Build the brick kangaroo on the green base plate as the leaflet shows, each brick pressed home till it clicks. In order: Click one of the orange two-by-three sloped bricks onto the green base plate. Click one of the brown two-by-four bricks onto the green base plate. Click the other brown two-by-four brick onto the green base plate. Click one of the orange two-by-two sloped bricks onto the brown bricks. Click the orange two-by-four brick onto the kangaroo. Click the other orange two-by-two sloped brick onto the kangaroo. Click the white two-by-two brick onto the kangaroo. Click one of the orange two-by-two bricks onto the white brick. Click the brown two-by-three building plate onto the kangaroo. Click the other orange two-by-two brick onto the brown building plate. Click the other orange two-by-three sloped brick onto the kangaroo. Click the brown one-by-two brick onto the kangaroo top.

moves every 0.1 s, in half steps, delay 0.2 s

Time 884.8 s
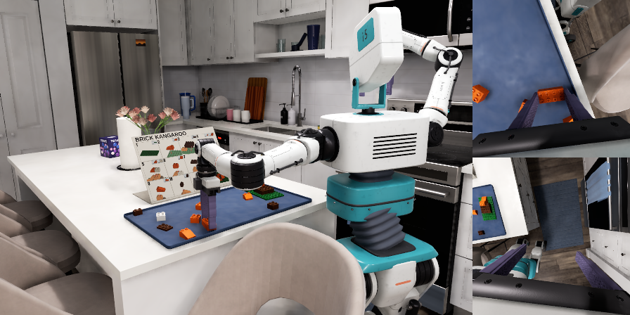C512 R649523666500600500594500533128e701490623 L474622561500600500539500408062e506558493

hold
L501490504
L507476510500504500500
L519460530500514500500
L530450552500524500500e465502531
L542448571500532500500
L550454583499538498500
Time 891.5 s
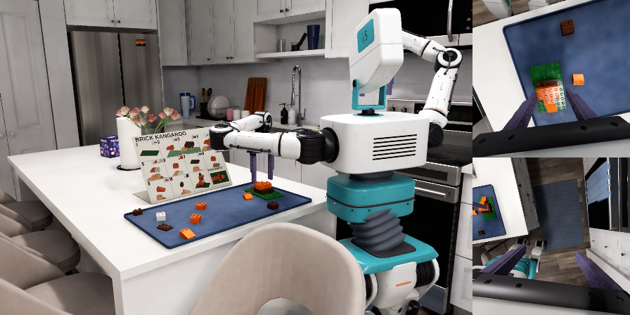C512 R649523666500600500594500533128e700490623 L523610646499600501414500449075e485551582

L437508444498516501500
L454514459500512500500
L475522478
L489526493498502501500
L498524499e500502500
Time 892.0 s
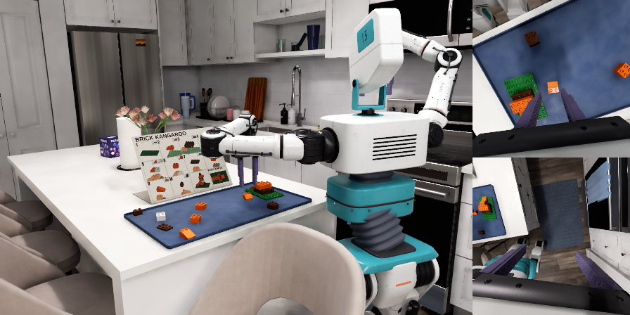C512 R649523666500600500594500533128e700490623 L509612634501600501408501460049e480553565

L500518500e500500500
L500510500e500500500
Le500500500
hold
hold
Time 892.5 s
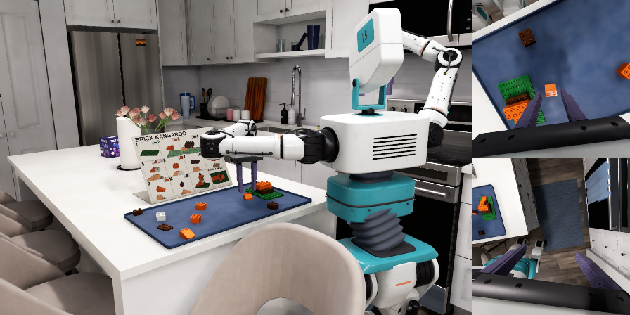C512 R649523666500600500594500533128e701490623 L509616634500600500408500460049e480554565

L500514500
L501528502
L500530500
L501522502500500500460
L500514500500500500460
L500506500502500499460
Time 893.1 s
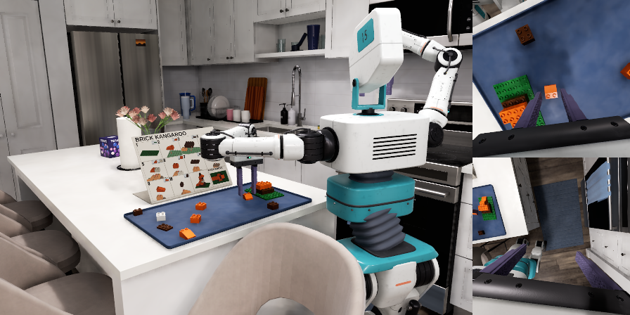C512 R649523666500600500594500533128e701490623 L509621634500600500408500460049e480555565

hold
L500500500500500500465
hold
hold
hold
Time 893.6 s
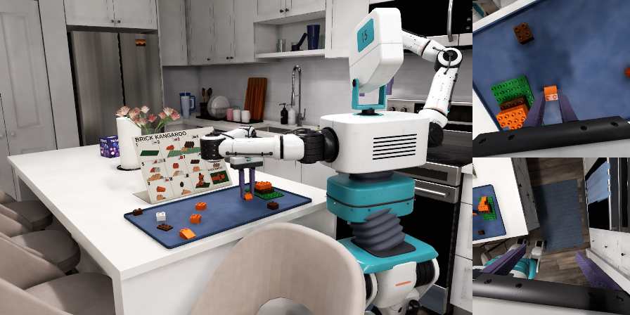C512 R649523666500600500594500533128e701490623 L509623634500600500408500460030e480556564

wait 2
L501496502500498500500
L501492502500492500500
L503488503500480500500
L506482507500468500500
L509476508500456500500
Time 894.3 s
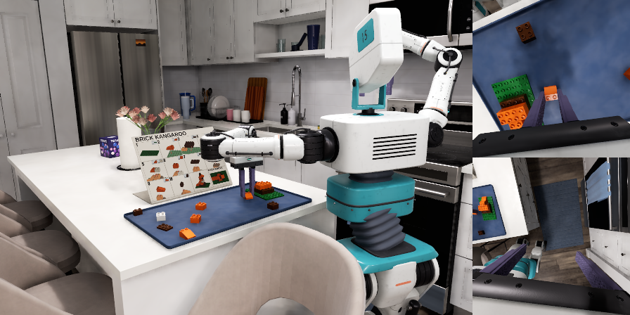C512 R649523666500600500594500533128e701490623 L509621634500600500412500453030e480555565

L509474510500448500500
L510474512500444500500
L510472512500442500500e505486517
L510472512500442500500e505482517
L512474511500442500500
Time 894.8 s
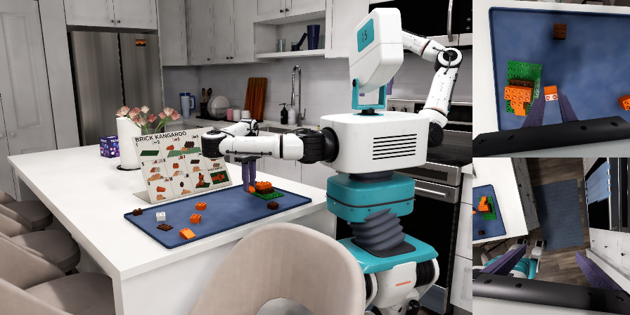C512 R649523666500600500594500533128e701490623 L512614637500600500443500418030e481553569

L511476509500442500500
L510478512500440500500
L510484512500440500500
L510492512500442500500
L512498511500442500500
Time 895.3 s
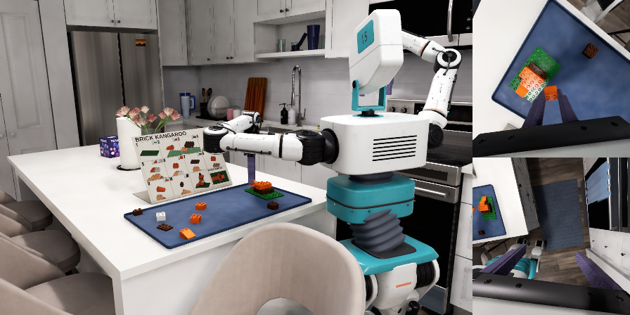C512 R649523666500600500594500533128e700491623 L515608640500600500496500400030e482550573

L512500511500442500500
L509500510502442499500
L509500510502442499500
L510500512500440500500
L510500512500440500500e507490517
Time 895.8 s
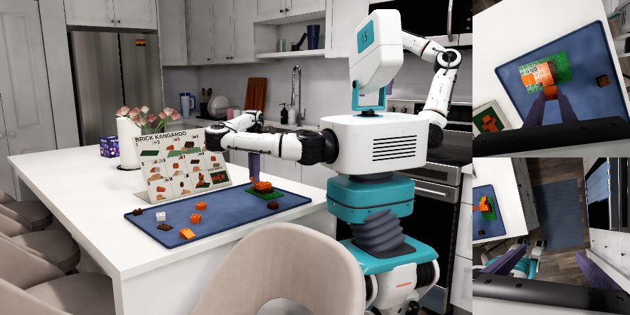C512 R649523666500600500594500533128e700491623 L517608643500600500548500413030e483550577

L512500511500442500500
L512500511500442500500
L510500512500442500500
L510500512500442500500
L510500512502440499500
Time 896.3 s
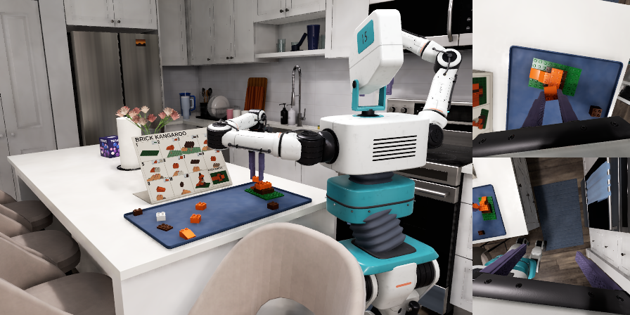C512 R649523666500600500594500533128e700491623 L520608646500600500587500451030e485549581

L509500510502440499500
L511500509500442500500
L512500511500442500500
L510500512500442500500
L510500512500442500500
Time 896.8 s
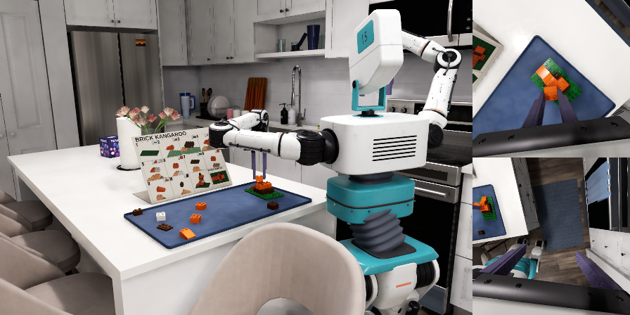C512 R649523666500600500594500533128e700491623 L523608649500600500600500505030e486549584

L509500510500446500500e505492511
L509502510500450500500e505490509
L507502508500464500500
L504502505500478500500
L501502502500488500500
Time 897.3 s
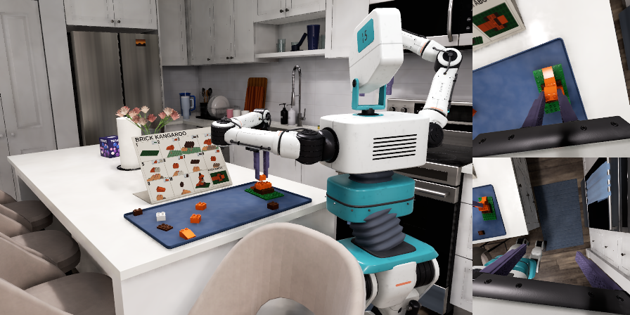C512 R649523666500600500594500533128e700490623 L526608652500600500587500550030e488547587

L500504500
hold
hold
hold
hold
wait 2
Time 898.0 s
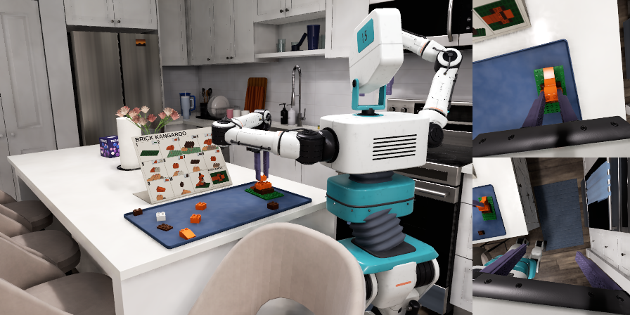C512 R649523666500600500594500533128e700490623 L526608652500600500584500554030e488547587

hold
L502504499
L502508499
L501508498
L500506500
L500506500
L500508500
L500512500
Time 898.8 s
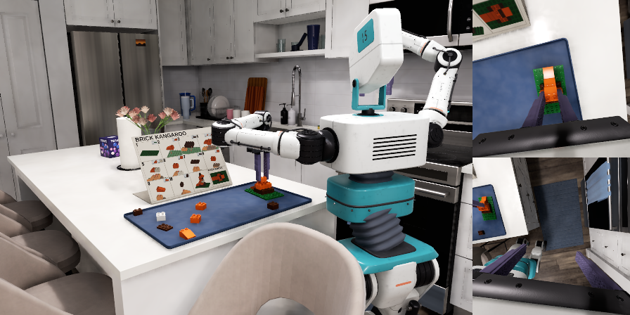C512 R649523666500600500594500533128e700490623 L526610652500600500584500554030e488548587

L500516500
L500522500
L500526500
hold
hold
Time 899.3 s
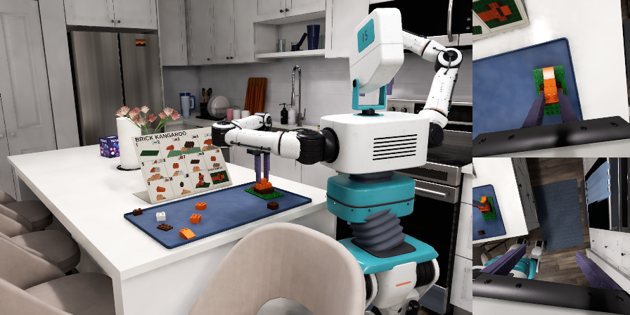C512 R649523665500600500594500533128e700490623 L526611652500600500584500554030e488549587

hold
L500512500
L500502500500500500513
L500500500
hold
hold
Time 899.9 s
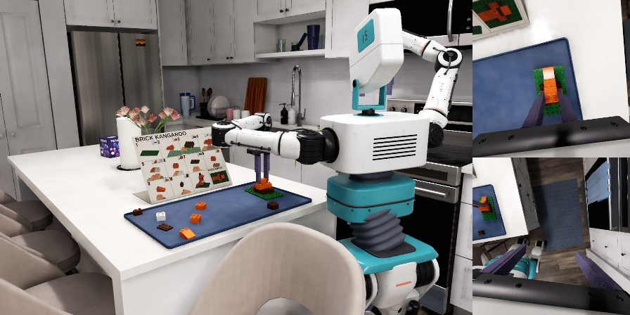C512 R649523666500600500594500533128e700490623 L526611652500600500584500554030e488549587

L500498500
L500490500
L500480500
L500474500
L498470499500500500506
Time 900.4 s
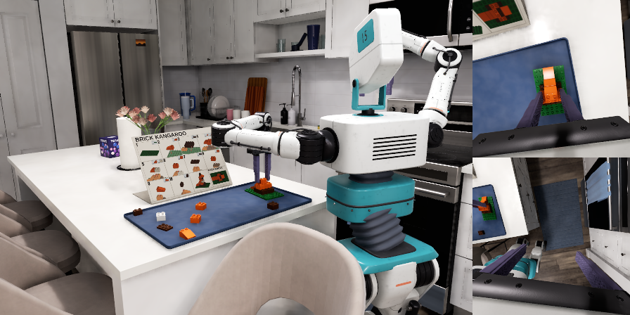C512 R649523666500600500594500533128e700490623 L526610652500600500584500554043e488548587

L489478493500502500500
L476490482
L455498468500504500500
L436500454500506500500
L423500444500508500500
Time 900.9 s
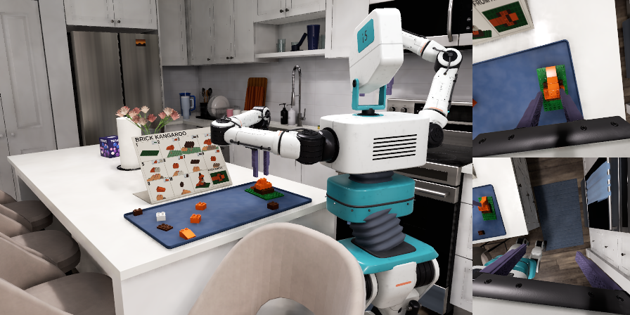C512 R649523666500600500594500533128e700490623 L522605649500600500585500553050e485547582

L415500438500510500500
L412500436498510501500
L414500436498510501500
L415502438498510501500
L412502436500510500500
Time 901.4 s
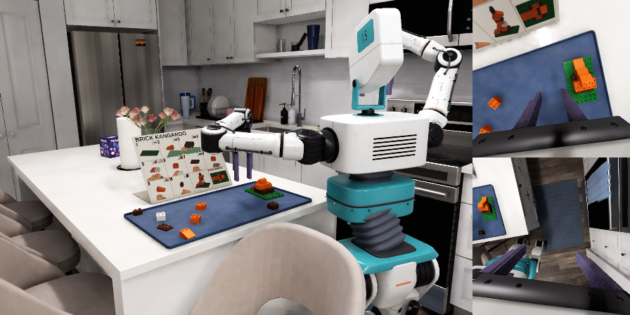C512 R649523666500600500594500533128e700490623 L500605633500600500589500546049e479550560

L413500438500508500500
L413498438500508500500
L413500438498510501500
L412502436499510502500
L414502436499510502500
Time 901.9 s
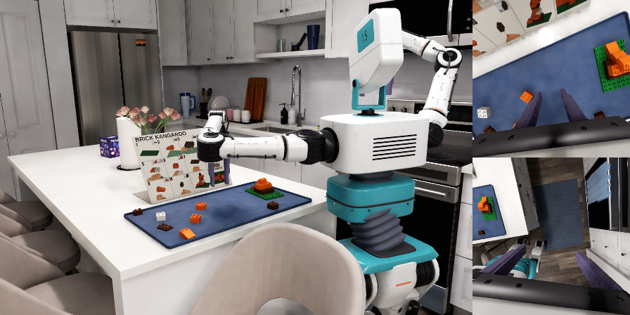C512 R649523666500600500594500533128e700490623 L476605616501600501593499538049e479552541

L415504438500508500500
L413510438500508500500
L413514438499510502500
L413518438499510502500
L415520438500510500500
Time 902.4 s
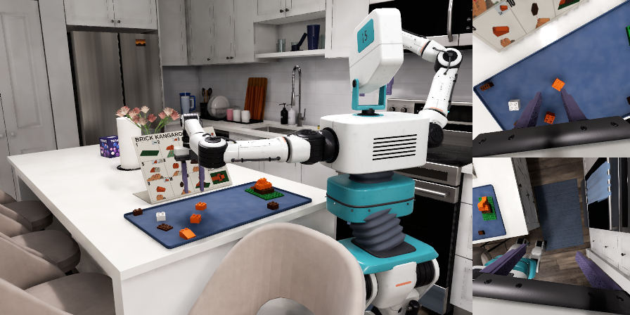C512 R649523666500600500594500533128e700490623 L452606599501600500595499530049e482554531

L420520442500510500500
L429522450501508502500
L447522464499506502500
L466520477
L484518490
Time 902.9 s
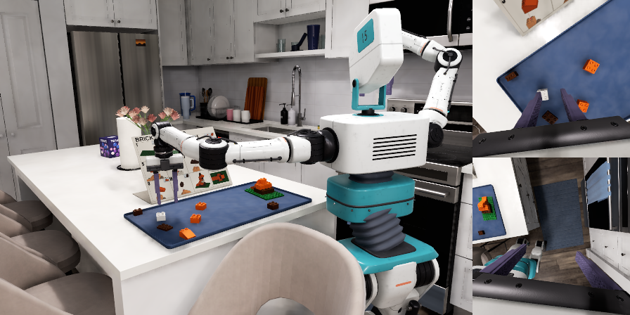C512 R649523666500600500594500533128e700490623 L431612584501600500598499522049e482554530

L495516497
L500512500
L500506500
L500502500
hold
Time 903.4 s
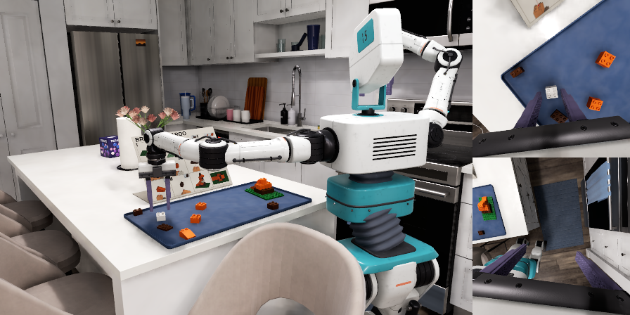C512 R649523666500600500594500533128e700490623 L428616582500600500598500521049e482554530

hold
L501514502
L501528502
L502530499
L501524498500500500460
L500514500500500500460
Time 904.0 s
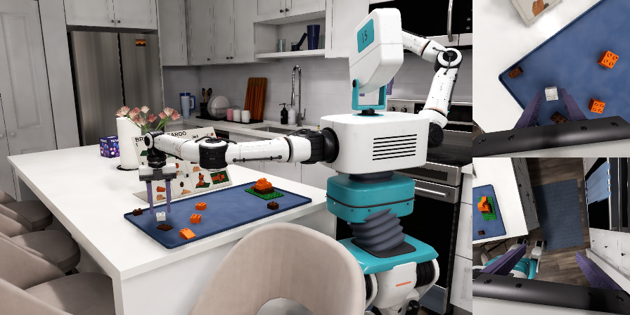C512 R649523666500600500594500533128e700490623 L428620582500600500598500521049e482554530

L500506500502500499460
hold
L500500500500500500469
hold
hold
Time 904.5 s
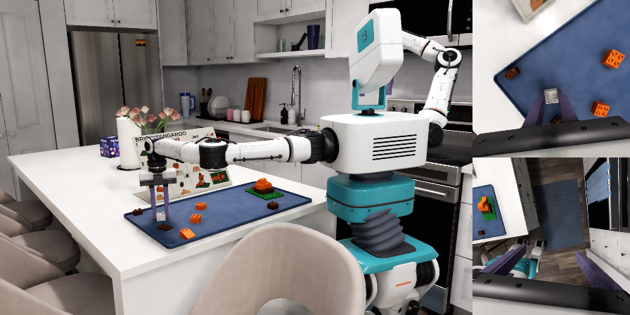C512 R649523666500600500594500533128e700490623 L428623582500600500598500521030e482554529

hold
hold
L505494503
L513486509
L531478520500496500500
L551470533500494500500
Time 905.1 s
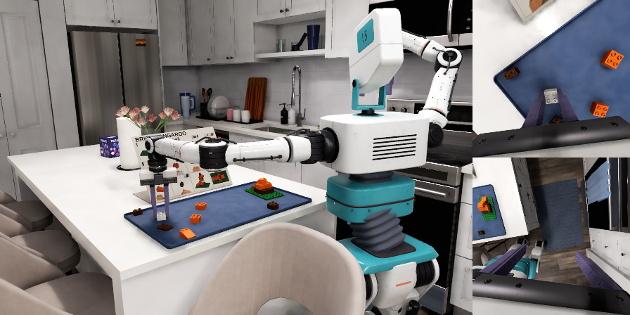C512 R649523666500600500594500533128e700490623 L430621583500600500598500521030e482554529

L572462545500492500500
L586458556500492500500
L591458559499492498500
L593458560499490498500
L596460561499490498500
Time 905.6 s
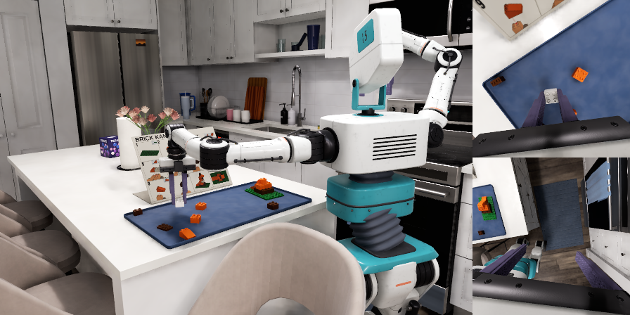C512 R649523666500600500594500533128e700490623 L449611595499600500596501528030e482554528

L595466559499490498500
L593474560501490498500
L591484560501490498500
L593492560499490498500e491494555
Re504496501 L593498560499490498500e493492561
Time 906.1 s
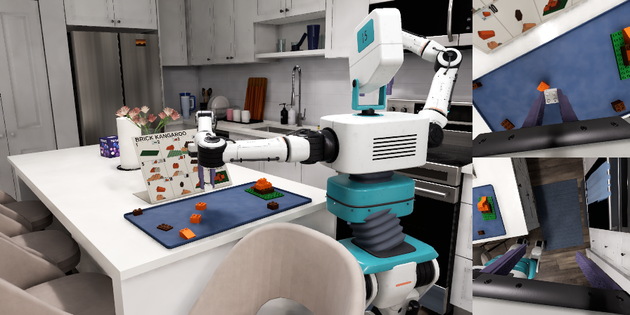C512 R649523666500600500594500533128e700490623 L475603611499600500593500537030e480554538

L594500562502490499500e497494566
L593502560502490499500e498498571
L593500560499490498500e502494577
L593500560499490498500e506496584
L593500560502490499500e514494588
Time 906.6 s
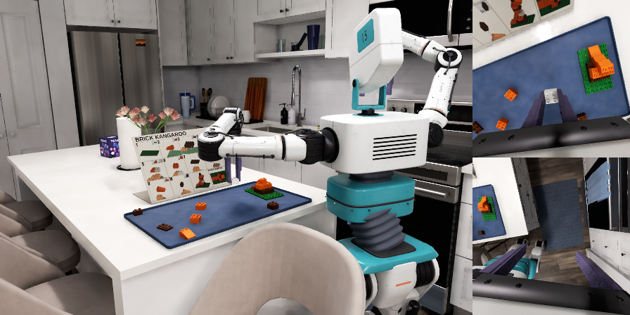C512 R649523666500600500594500533128e700491624 L500603627500600500589500545030e479552558

L591500559502492499500
L586500556502492499500
L578500552499492498500
L560502539499494498500
L539502526502496499500
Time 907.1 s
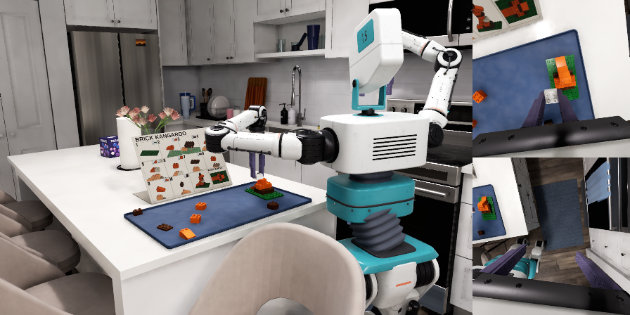C512 R649523666500600500594500533128e700490624 L524603643500600499585501552030e485551581

L519504513
hold
L500502500
L500502500
hold
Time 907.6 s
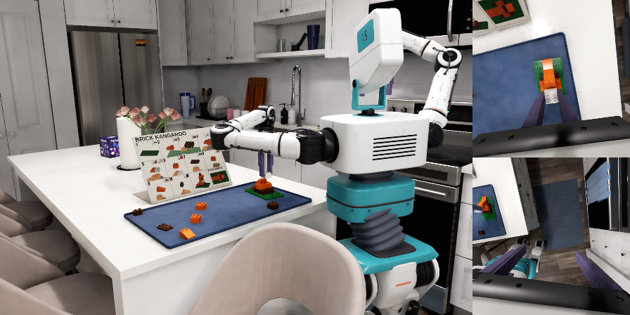C512 R649523666500600500594500533128e700490624 L530604646500600500584500554030e487551586

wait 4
L500506500
L500510500
L498516501
L498518501
L500520500
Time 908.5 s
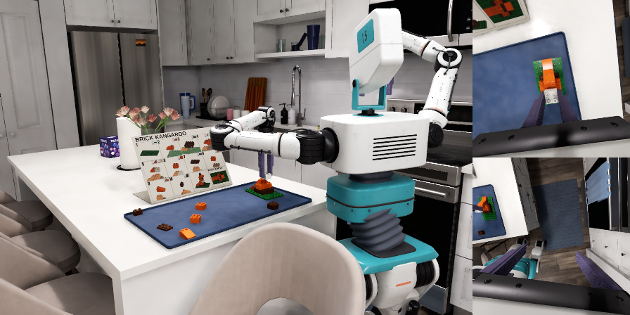C512 R649523666500600500594500533128e700490624 L530605646500600500584500554030e487552586

L501518502
L499512502
L498510501
L500508500
L500508500
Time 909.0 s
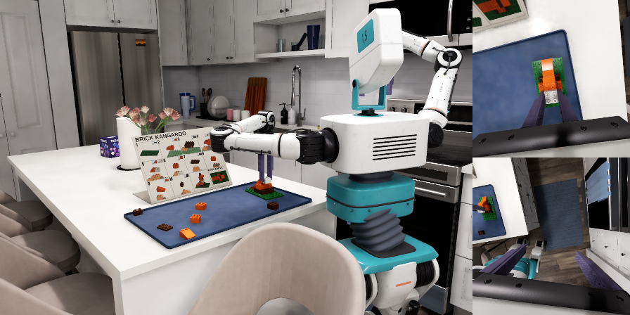C512 R649523666500600500594500533128e700490624 L529610647500600500584500554030e487553586

L500508500
L500510500
L500514500
L500514500
L500514500
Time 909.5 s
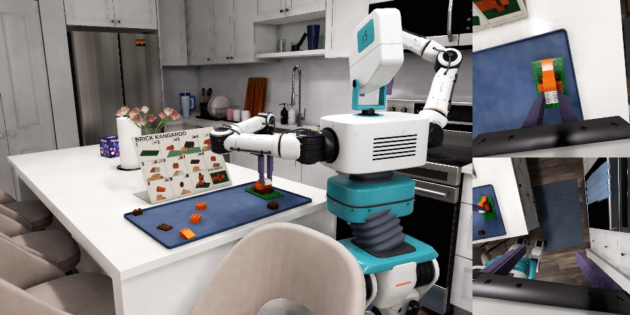C512 R649523665500600500594500533128e700490624 L529612647500600500584500554030e486554586

hold
hold
L500506500
L500502500500500500513
L500500500
hold
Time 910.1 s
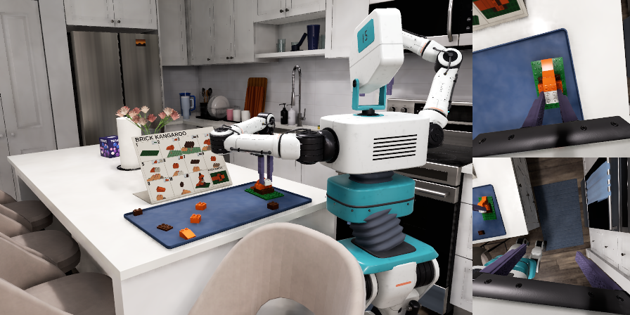C512 R649523666500600500594500533128e700491624 L529612647500600500584500554030e486554586

hold
L500498500
L500490500
L500480500
L500472500
